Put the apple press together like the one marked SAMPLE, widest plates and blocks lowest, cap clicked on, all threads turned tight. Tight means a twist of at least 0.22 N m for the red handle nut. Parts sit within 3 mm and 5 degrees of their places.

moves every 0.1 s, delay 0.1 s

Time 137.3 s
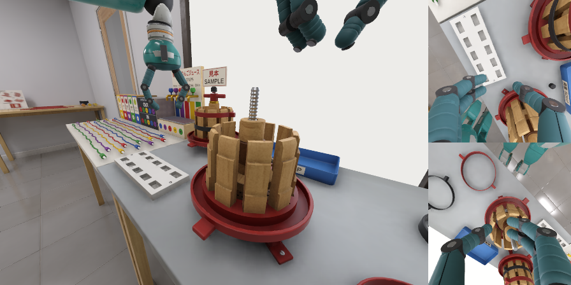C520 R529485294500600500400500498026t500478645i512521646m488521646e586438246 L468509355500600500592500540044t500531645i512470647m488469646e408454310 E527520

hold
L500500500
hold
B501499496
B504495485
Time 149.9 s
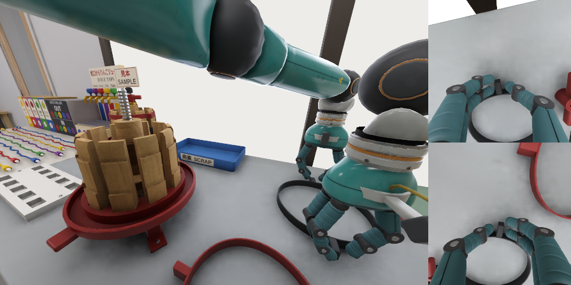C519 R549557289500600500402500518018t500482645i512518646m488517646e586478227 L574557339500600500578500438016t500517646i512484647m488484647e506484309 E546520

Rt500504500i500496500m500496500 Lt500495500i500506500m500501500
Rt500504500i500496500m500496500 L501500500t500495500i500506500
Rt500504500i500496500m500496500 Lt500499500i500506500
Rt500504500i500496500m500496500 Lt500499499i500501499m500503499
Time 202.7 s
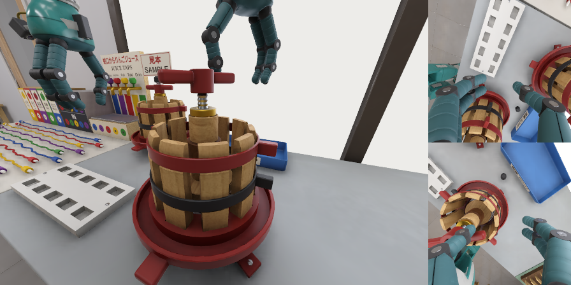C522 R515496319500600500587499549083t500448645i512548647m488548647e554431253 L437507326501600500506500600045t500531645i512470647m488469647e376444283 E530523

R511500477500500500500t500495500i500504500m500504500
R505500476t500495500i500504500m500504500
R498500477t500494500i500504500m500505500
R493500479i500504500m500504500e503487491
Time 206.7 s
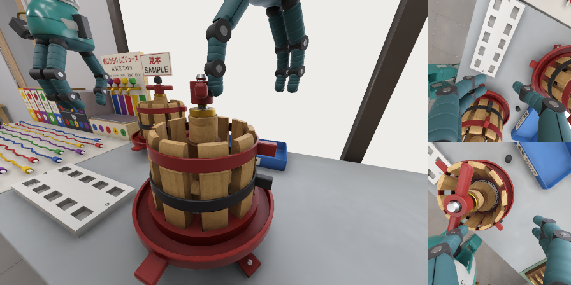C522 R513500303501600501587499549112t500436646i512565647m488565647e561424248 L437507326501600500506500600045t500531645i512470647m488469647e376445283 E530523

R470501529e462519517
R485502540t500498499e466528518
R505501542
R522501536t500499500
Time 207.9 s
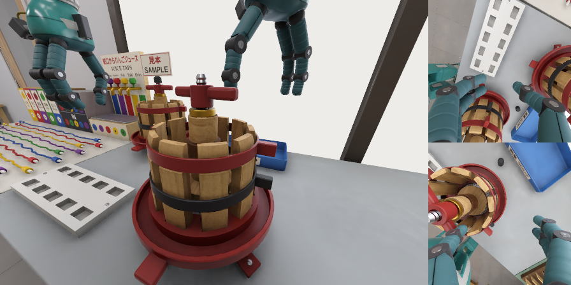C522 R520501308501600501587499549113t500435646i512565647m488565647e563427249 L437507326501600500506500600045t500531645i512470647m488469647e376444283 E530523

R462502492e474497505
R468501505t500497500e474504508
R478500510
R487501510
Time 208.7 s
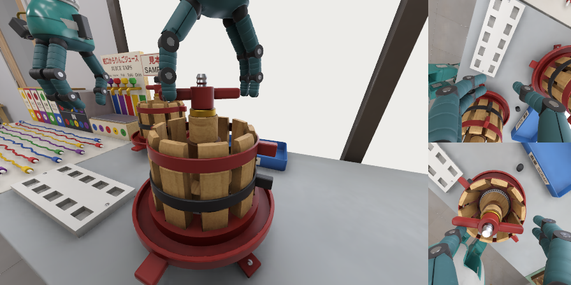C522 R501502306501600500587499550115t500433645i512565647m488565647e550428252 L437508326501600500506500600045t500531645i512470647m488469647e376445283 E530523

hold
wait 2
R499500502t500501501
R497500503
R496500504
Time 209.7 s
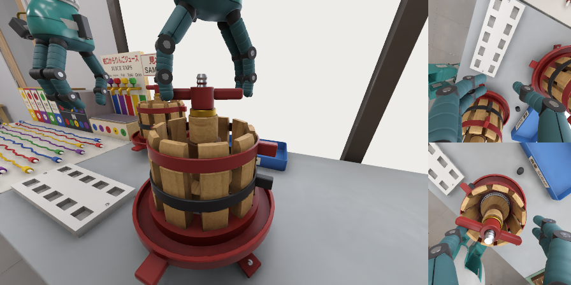C522 R499502309501600500587499550114t500434646i512565647m488565647e547429253 L437508326501600500506500600045t500531645i512470647m488469647e376445283 E530523

R499501506
R499501506
R499500506
R500500506
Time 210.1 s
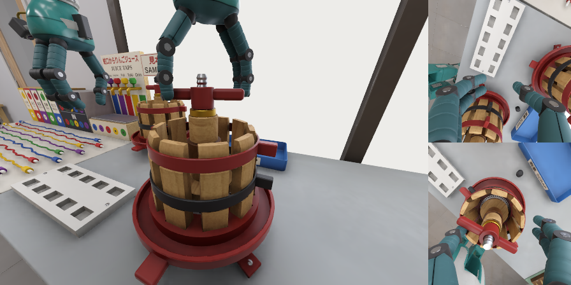C522 R498502311501600500587499550114t500434646i512565647m488565647e545431254 L437508326501600500506500600045t500531645i512470647m488469647e376445283 E530523

R500500506
R500500506
R500500507
R501500507
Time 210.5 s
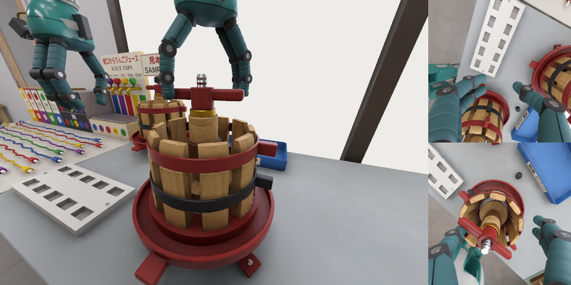C522 R498502314501600500587500550115t500433645i512565647m488565647e543433256 L437508326501600500506500600045t500531645i512470647m488469647e376445283 E530523

R502499507
R502499508
R502500509
R502500509t500505501
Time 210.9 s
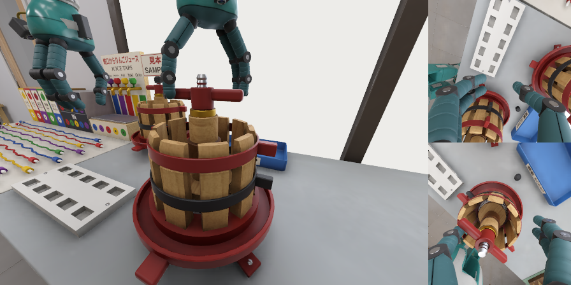C522 R499502316501600500586499551117t500431645i512565647m488565647e543435256 L437507326501600500506500600045t500531645i512470647m488469647e376445283 E530523

R503499509
R500501501500500500500t500508502
R499500500501502500500t500510503
Rt500510503
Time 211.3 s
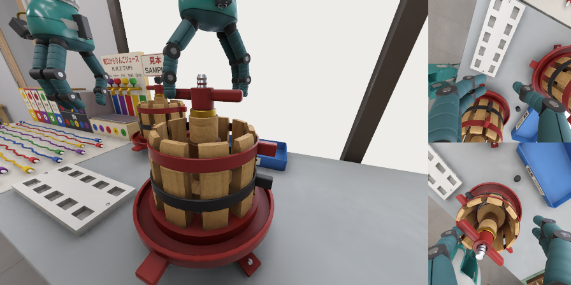C522 R499502317501600500585500552119t500430644i512565647m488565647e542436257 L437507326501600500506500600045t500531645i512470647m488469647e376445283 E530523

R501499503500502500500t500509502
R502500503
R502500503
Rt500508502 Li500501500m500501500
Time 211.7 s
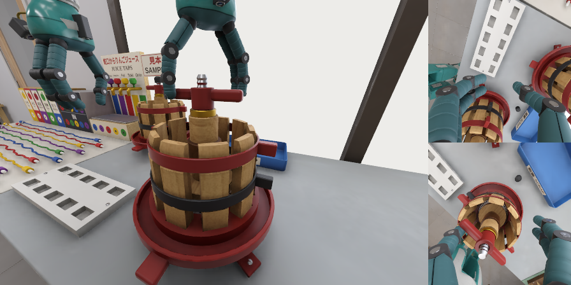C522 R498502316500600500586500551115t500433645i512565647m488565647e542435257 L437508326501600500506500600045t500531645i512470647m488469647e376445283 E530523

R501495501501503500500 L506503503500505500500t500498500i500502500m500502500
R500489497t500507502 L515508506500513500500t500494499i500505499m500505499
R504478494501503500500t500502501i500492500m500492500 L526514510500523500500t500498500i500502500m500502500
R509467492500504500500t500499500i500489500m500489500 L537519514500533500500t500501500i500499500m500499500
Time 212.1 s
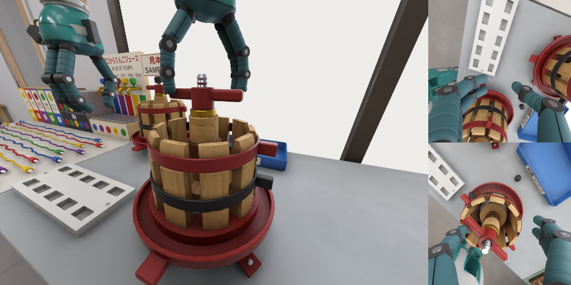C522 R499497314501600501587499549109t500437647i512563647m488564647e544432255 L444511328501600500525500597038t500528645i512473646m488473646e380447289 E530523

R521471484500509500500t500497499i500489500m500489500e522474485 L545523516500540500500t500502501
R536486473500515500500t500497499i500489500m500489500e540471478 L547525517501542500500i500499500m500499500
R546496466499518501500i500489500m500489500e550473473 L548524517501542499500
R549499464499519501500i500489500m500489500e547476470 L548523517501543499500
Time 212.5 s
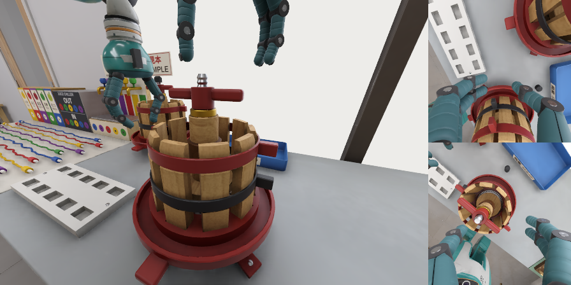C522 R510489306501600501594499535100t500434646i512551647m488551647e553423249 L461520334500600500572500570042t500530645i512471646m488471646e390456303 E530523

R548503465499519500500i500489500m500489500 L547526517501543500500
R546503466500519500500i500489500m500489500 L547524518501543499500
R546512466500519500500i500488500m500488500 L547525517500543499500e546520520
R545519467499519500500t500513500i500497499m500497499 L548525517501543500500e547518516
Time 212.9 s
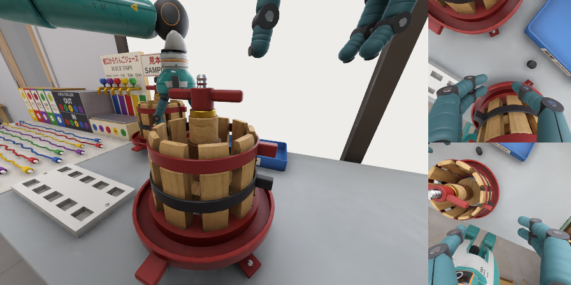C522 R531491291500600501600500506087t500433646i512538647m488538647e573415235 L482531342501600499599499512042t500530646i512471646m488471646e409467315 E530523

R542525469499519500500t500528500i500489498m500490498 L546524516501542499500e547518512
R539528472500519500500t500514500i500497500m500496500 L542524515501542499500
R529527478500515500500t500512499 L532521512501532499500
R517524487499508500500t500510500 L519520507501516500500
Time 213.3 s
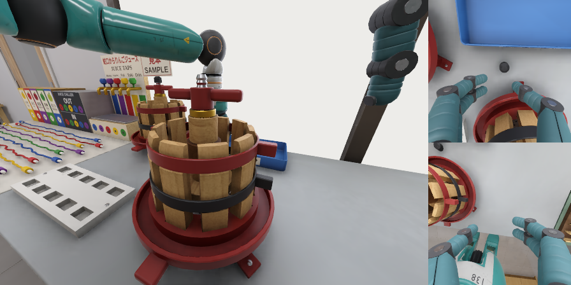C522 R549503277500600502597501476060t500453646i512530646m488530646e590414221 L502543349501600499586499449042t500530646i512471646m488471646e433476321 E530523

R508516494t500511499e502502500 L508514504501505500500
Rt500511500e499499500
Rt500512498i500490498m500490498
R500501500500500500500t500503500i500499500m500501500
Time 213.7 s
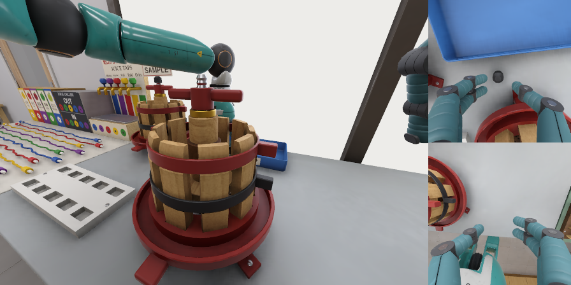C522 R552508275500600501596500474044t500468645i512529646m488528646e590415220 L505546350501600500583500445042t500530646i512471646m488471646e436478321 E530523

Rt500507499i500496499m500496499
Rt500499501i500505501m500505501
hold
hold
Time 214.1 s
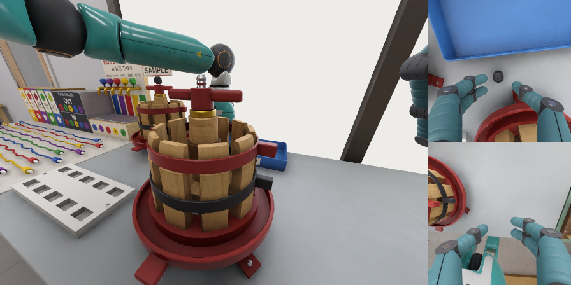C522 R552508275500600501596500474042t500470645i512529647m488529647e591415221 L505546350501600500583500445042t500530646i512471646m488471646e436478321 E530523

Ri500501500
Rt500499500
hold
L500504500
L499511499
L499517499
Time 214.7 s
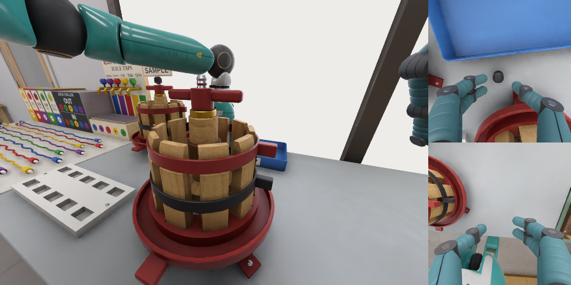C522 R552508275500600501596500474045t500468646i512530647m488530647e590415221 L504548350500600500583500445042t500530646i512471646m488471646e436479321 E530523

L499520499t500499500
L500519499t500495500i500505500m500505500
L500515500t500495500
L500509500t500495500i500505500
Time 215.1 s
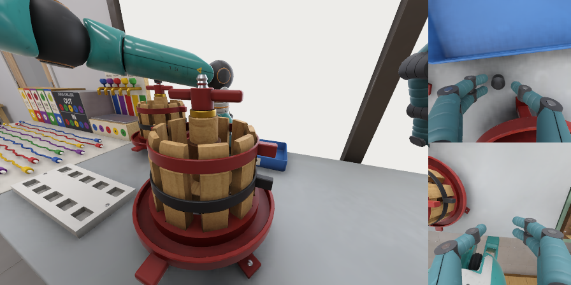C522 R552508275500600501596500474045t500468646i512530647m488530647e590415221 L504556349500600500583500445035t500526646i512474646m488474646e437483320 E530523

Lt500495500i500505500m500505500
Lt500495500i500505500
Lt500495500i500505500m500504500
Lt500495500i500505500m500504500
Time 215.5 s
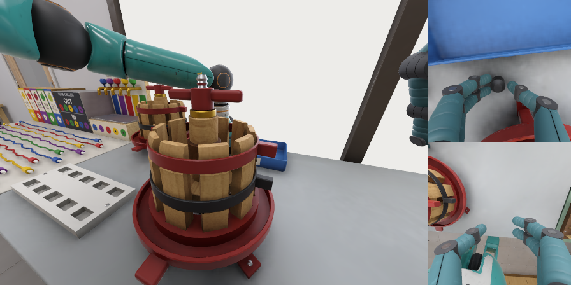C522 R552508275500600501596500474045t500468646i512530647m488530647e590415221 L504557349500600500583500445025t500521646i512479646m488478646e437484320 E530523

Lt500495500i500505500m500504500
Lt500495500i500505500m500504500
Lt500499500i500501500m500501500
Lt500486494i500510496m500510497
Lt500474486i500520491m500519492
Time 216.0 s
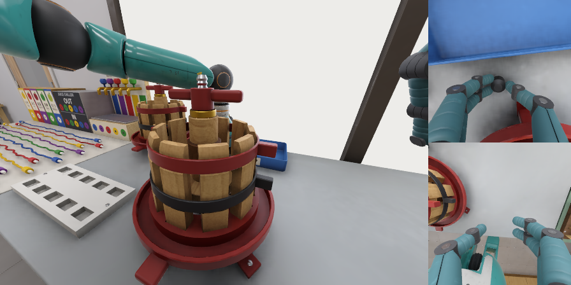C522 R552508275500600501596500474045t500468646i512530647m488530647e591415221 L504557349501600500583500445018t500517646i512483647m488481647e437483320 E530523

Lt500468481i500525488m500525489
Lt500470482i500525488
Lt500470483i500526488m500526488
L500493500
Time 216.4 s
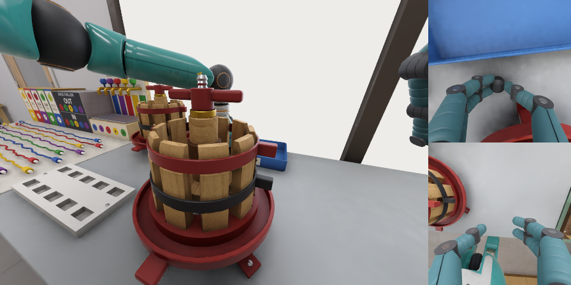C522 R552508275500600501596500474045t500468646i512530647m488530647e591415221 L504557349501600500583500445015t500515644i512483646m488482646e437483320 E530523

L500483500
L500472499500497500500
L500464496499491500500
L499454493500480500500
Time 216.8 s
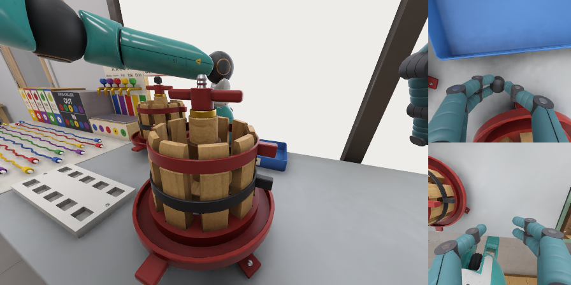C522 R552508275500600501596500474045t500468646i512530647m488530647e590415221 L504548349501600500585499448015t500515644i512483646m488482646e436480321 E530523

L498447489500469501500
L497443486500462501500
L497442485499460500500
L497442485499459500500
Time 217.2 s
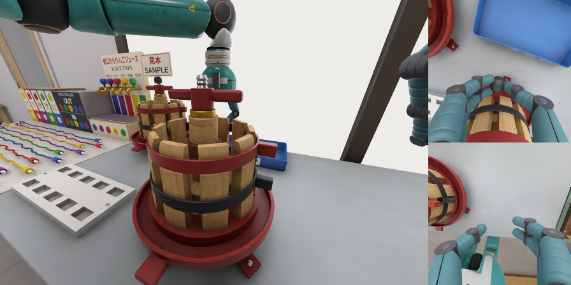C522 R552508275500600501596500474045t500468646i512530647m488530647e590415221 L503525344500600500600500493015t500515644i512483646m488482646e432469321 E530523

L497442485499458501500
L497445482500456501500
L497448478500453500500e497470495
L495455469500453500500e493472494
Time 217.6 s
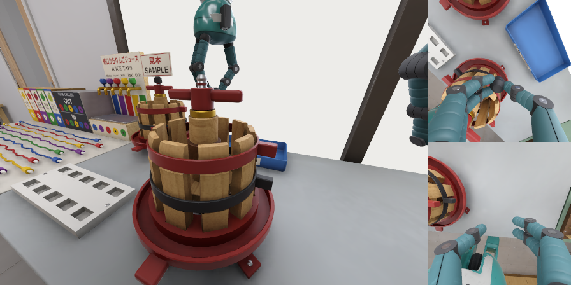C522 R552508275500600501596500474045t500468646i512530647m488530647e590415221 L502500336500600500584500555015t500515644i512483646m488482646e430457320 E530523

L493465459499455500500e491476493
L491479451499457500500
L491491447500459500500
L493503455499468501500
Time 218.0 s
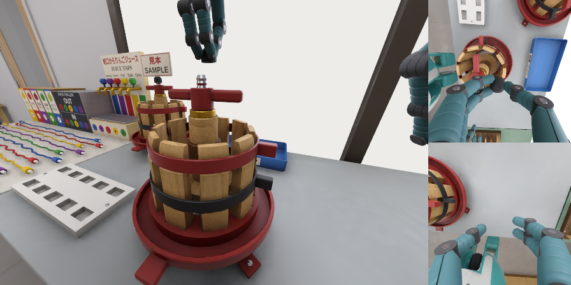C522 R552508275500600501596500474045t500468646i512530647m488530647e590415221 L499487318501600501532499595015t500515644i512483646m488482646e426446317 E530523

L495510471499480500500t500471484
L498510486499490500500
hold
L500501499
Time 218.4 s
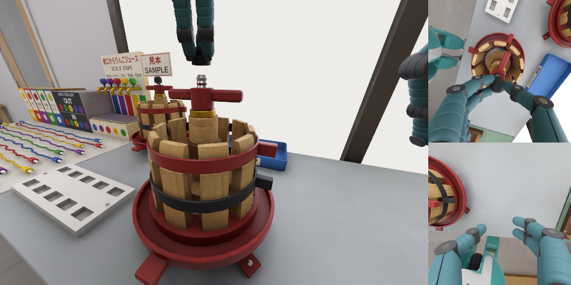C522 R552508275500600501596500474045t500468646i512530647m488530647e591415221 L497489307500600500506500600015t500515644i512483646m488482646e424445316 E530523

hold
hold
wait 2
L501504500499500501500
L501508500
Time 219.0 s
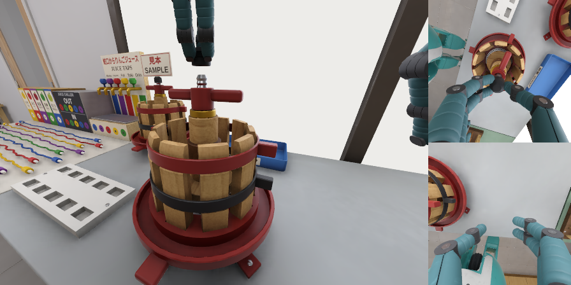C522 R552508275500600501596500474045t500468646i512530647m488530647e591415221 L497490306500600500506500600015t500515644i512483646m488482646e424445316 E530523

R500500500 L500510500499500501500
L500510500
L500509500
L500508500
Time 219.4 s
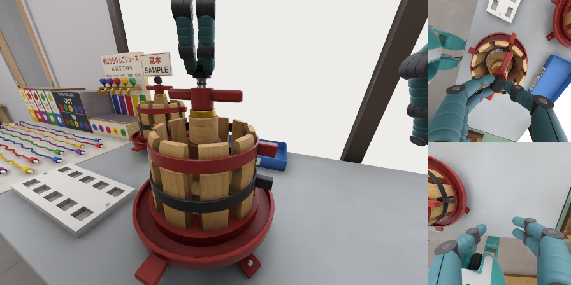C522 R552508275500600501596500474045t500468646i512530647m488530647e591415221 L497494306499600498506502600015t500515644i512483646m488482646e424447317 E530523

L500507500
L500510500
L500512500
L500514500t500470483i500525489m500524490
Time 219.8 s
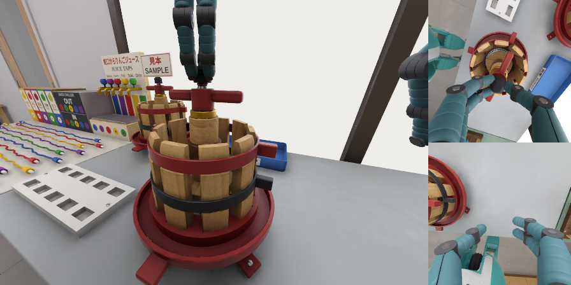C522 R552508275500600501596500474045t500468646i512530647m488530647e591416221 L497495307500600499506501600014t500515644i512484646m488483646e424448317 E530523

L500515500
hold
hold
L500509500
L500505500
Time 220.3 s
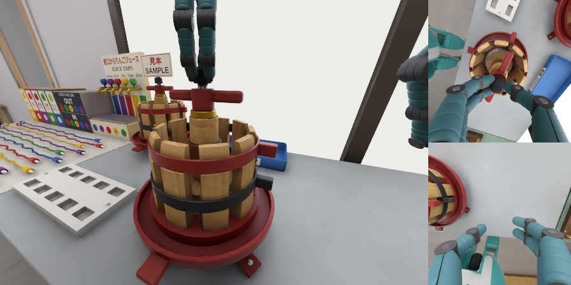C522 R552508275500600501596500474045t500468646i512530647m488530647e591416221 L497495307500600499506501600014t500515644i512484646m488483645e424448317 E530523

L500501499
L500498499
L500498499
L501498499
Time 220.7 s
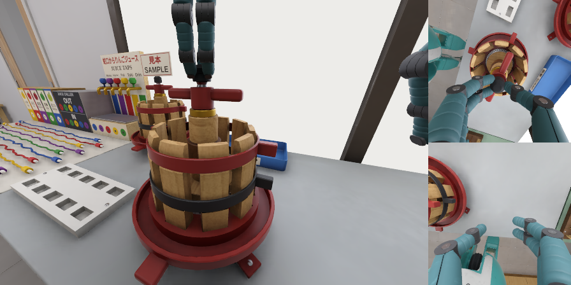C522 R552508275500600501596500474045t500468646i512530647m488530647e591415221 L497495306499600498506502600015t500515644i512484646m488483646e424447317 E530523

hold
hold
L500500499
hold
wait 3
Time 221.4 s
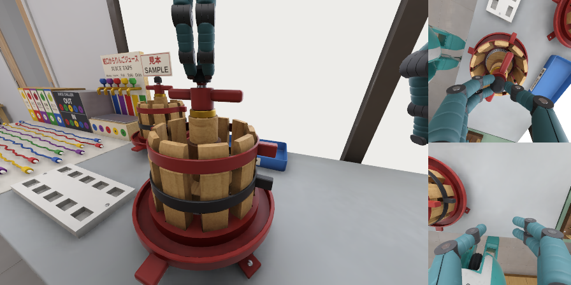C522 R552508275500600501596500474045t500468646i512530647m488530647e590415220 L497495306499600498506502600016t500516645i512483646m488483646e424447317 E530523

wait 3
Lt500471483i500524489m500523490
Lt500485494i500512496m500512496
Lt500501500i500500501m500500501
L500500500t500501500i500498500m500498500
Lt500502500i500497500m500497500
Lt500502499i500496499m500496499
Lt500507500i500494500m500493500
Lt500507500i500494500
Li500496500m500497500
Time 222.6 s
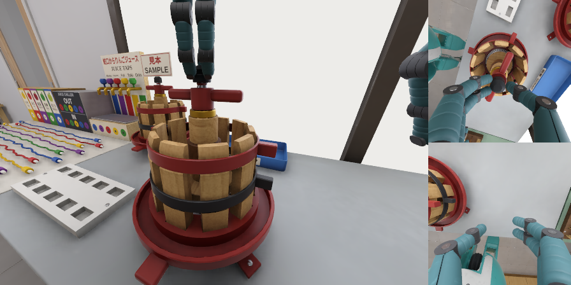C522 R552508275500600501596500474045t500468646i512530647m488530647e590415221 L497495306499600498506502600028t500522645i512478646m488476646e424447317 E530523

hold
hold
L498494500
L495484500
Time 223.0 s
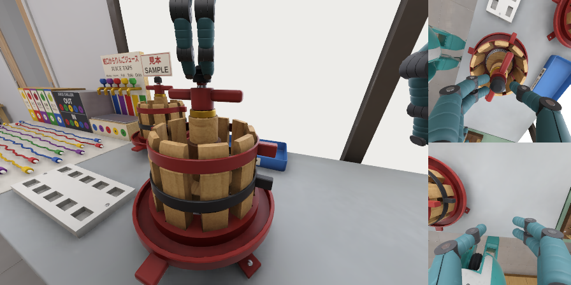C522 R552508275500600501596500474045t500468646i512530647m488530647e590415221 L497495306499600498506502600034t500526645i512475646m488475646e424447317 E530523

L488476501
L480472501t500502500i500498500m500498500
L469474503t500511500i500490500m500490500
L458479506t500518500i500482500m500483500
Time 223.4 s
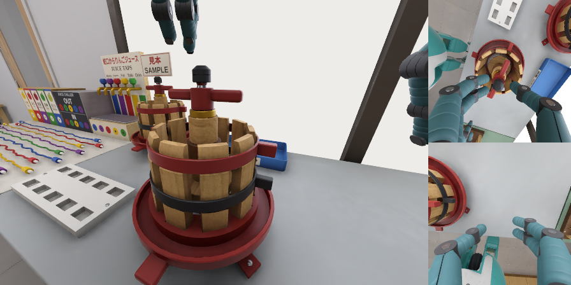C522 R552508275500600501596500474045t500468646i512530647m488530647e590415221 L490484307499600499506501600036t500527645i512474646m488474646e420444314 E530523

L450489510500500500500i500485500
L447501512t500509500
L446508513500500500500m500496500
L447510513501500500500
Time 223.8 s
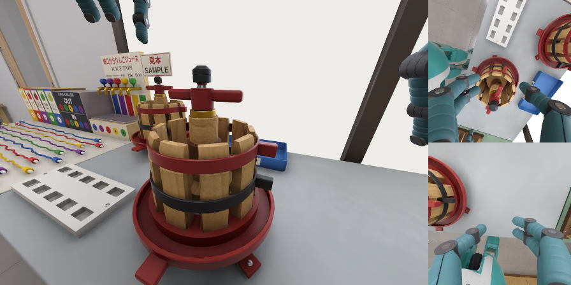C522 R552508275500600501596501474045t500468646i512530647m488530647e591415221 L465481312500600499506501600068t500544645i512458646m488458646e394444302 E530523

L455508511
L468506508
L482503505
hold
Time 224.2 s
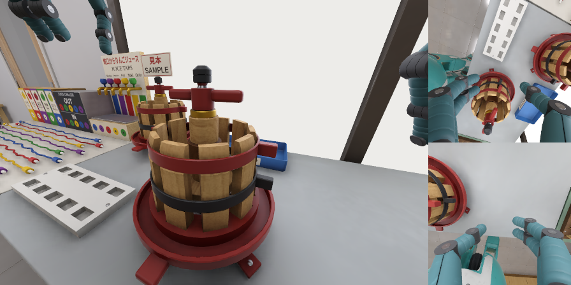C522 R552508275500600501596501474045t500468646i512530647m488530647e591415221 L451484316500600500506500600069t500544645i512458646m488458646e383444292 E530523

L499500501
hold
hold
hold
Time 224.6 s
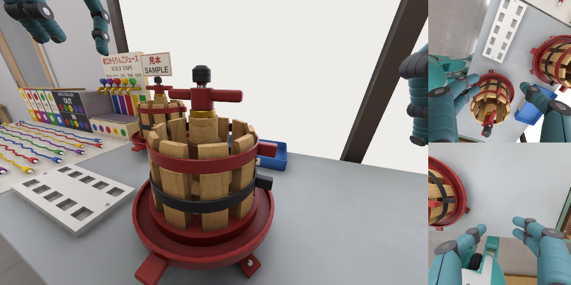C522 R552508275500600501596500474045t500468646i512530647m488530647e591415221 L450484316500600500506500600069t500544645i512458646m488458646e382444291 E530523

hold
hold
hold
hold
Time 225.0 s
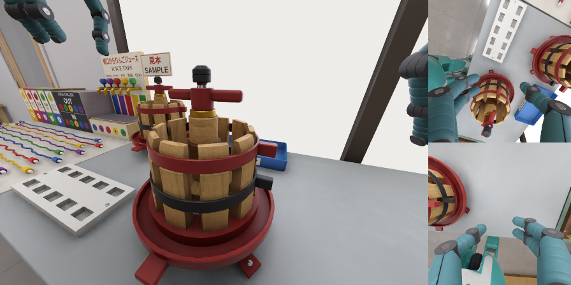C522 R552508275500600501596500474045t500468646i512530647m488530647e590415221 L450484316500600500506500600069t500544645i512458646m488458646e382444291 E530523

done
